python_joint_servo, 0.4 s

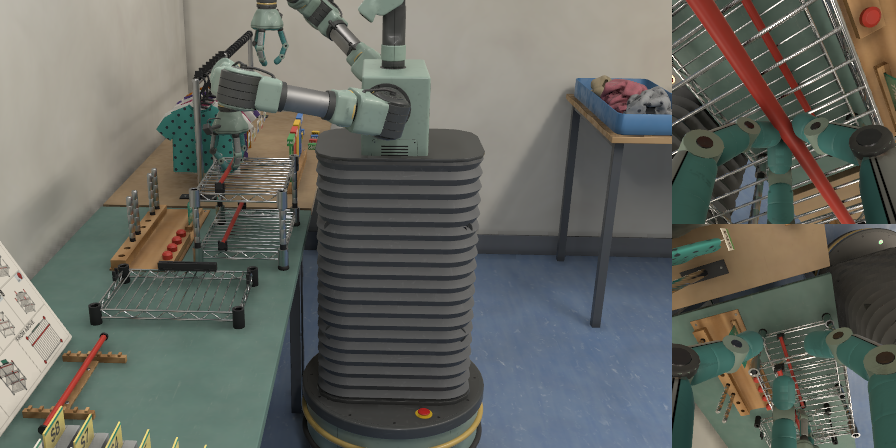R joints 130 50 -90 103 -116 147 47, 389 -270 452, 1 0 -100, -70 71 0, 35, tips 0 -26 146, 22 12 146, -22 13 147. L joints 105 24 -98 107 -110 103 49, 450 76 228, 0 3 -100, 100 0 0, 7, tips 0 15 147, 7 -7 143, -7 -8 144. Torso joints 276. Base. Camera 83 2162 850, 4 -94 -35, -100 -4 0
right.servo_j([2.271, 0.865, -1.564, 1.802, -2.017, 2.567, 0.818])
right.gripper.move(0.035)
right.move_thumb(0.000, -0.026, 0.146)
right.move_index(0.022, 0.012, 0.146)
right.move_middle(-0.022, 0.013, 0.147)
left.servo_j([1.840, 0.427, -1.716, 1.874, -1.919, 1.805, 0.856])
left.gripper.move(0.007)
left.move_thumb(0.000, 0.015, 0.147)
left.move_index(0.007, -0.007, 0.143)
left.move_middle(-0.007, -0.008, 0.144)
torso.move(0.276)
base.move(0.000, 0.000, 0.000)

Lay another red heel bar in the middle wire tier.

right.servo_j([2.271, 0.865, -1.565, 1.801, -2.017, 2.567, 0.817])
right.gripper.move(0.034)
right.move_index(0.022, 0.013, 0.146)
left.servo_j([1.825, 0.442, -1.707, 1.881, -1.920, 1.787, 0.860])
left.gripper.move(0.000)
left.move_thumb(0.000, 0.009, 0.145)
left.move_index(0.004, -0.003, 0.141)
left.move_middle(-0.003, -0.004, 0.142)
